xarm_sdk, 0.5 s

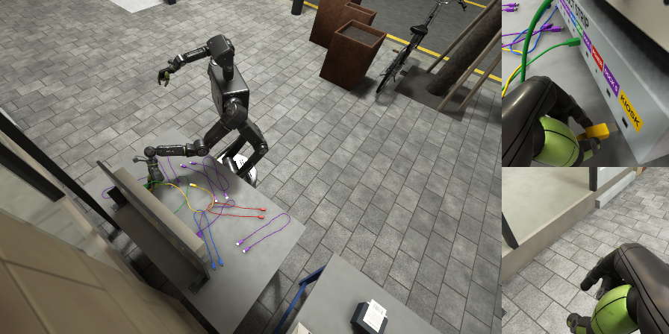R 396 -450 184, 40 46 -79, 75 -67 -1, 18, tips 15 23 125, 15 69 125, 6 44 74, -10 40 66, -21 39 60. L 613 351 57, 49 29 -82, 50 -87 -1, 4, tips 16 -34 125, 16 -60 125, 6 -46 63, -10 -44 55, -22 -42 50. Base. Camera 378 1156 1310, -26 -51 -82, -93 35 8
right.set_servo_cartesian([396.5, -449.6, 183.5, -179.4, -37.4, 47.9])
right.set_gripper_position(161)
right.move_thumb(14.9, 23.3, 124.7)
right.move_index(15.4, 69.3, 125.1)
right.move_middle(6.2, 43.6, 74.0)
right.move_ring(-10.1, 40.2, 65.9)
right.move_little(-21.4, 39.1, 59.7)
left.set_servo_cartesian([612.7, 351.2, 57.4, -179.5, -34.9, 29.5])
left.set_gripper_position(31)
left.move_thumb(16.0, -34.2, 124.5)
left.move_index(15.6, -59.8, 125.3)
left.move_middle(6.2, -45.6, 62.5)
left.move_ring(-10.2, -43.6, 55.3)
left.move_little(-22.0, -42.2, 50.3)
base.move(0.0, 0.0, 0.0)

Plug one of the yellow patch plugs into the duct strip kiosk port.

right.set_servo_cartesian([396.4, -450.0, 183.5, -179.6, -37.4, 48.0])
right.set_gripper_position(160)
right.move_thumb(15.2, 23.3, 123.8)
right.move_index(15.2, 69.5, 125.1)
right.move_middle(5.9, 43.7, 73.2)
right.move_little(-20.8, 38.6, 59.5)
left.set_servo_cartesian([613.0, 353.7, 57.4, -179.4, -35.9, 29.9])
left.set_gripper_position(0)
left.move_thumb(17.2, -48.3, 120.1)
left.move_index(17.6, -45.8, 120.2)
left.move_middle(6.1, -45.6, 62.8)
left.move_ring(-10.4, -43.4, 55.6)
left.move_little(-22.3, -42.1, 50.1)
